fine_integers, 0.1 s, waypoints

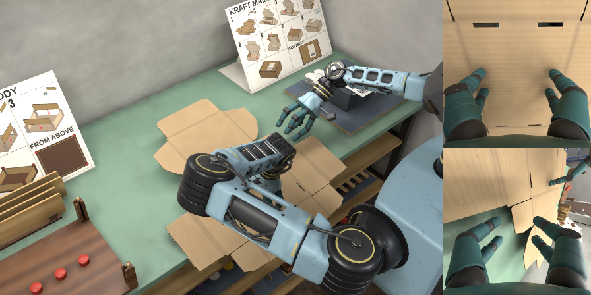R 582 -177 858, 8 77 -63, -1 63 77, 49, tips 19 -33 131, 19 33 131, -19 33 131, -19 -33 131. L 462 53 823, 24 0 -97, 97 -1 24, 99, tips 19 58 131, 19 -57 131, -19 -58 131, -19 58 131. Base. Camera -136 660 1808, 57 -46 -69, -63 -78 0
58232,-17712,85751,391,27691,13124,4924,1857,-3259,13131,1857,3285,13096,-1857,3296,13090,-1857,-3309,13103,46170,5283,82265,21000,20894,2529,9915,1857,5804,13128,1857,-5731,13079,-1857,-5832,13105,-1857,5780,13100,0,0,0

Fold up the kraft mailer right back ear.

58268,-14989,84180,419,27660,13093,4978,1857,-3274,13133,1857,3369,13124,-1857,3317,13020,-1857,-3328,13032,46255,5326,82169,20950,20891,2598,9886,1857,5813,13126,1857,-5660,13091,-1857,-5747,13177,-1857,5804,13071,83,59,-11
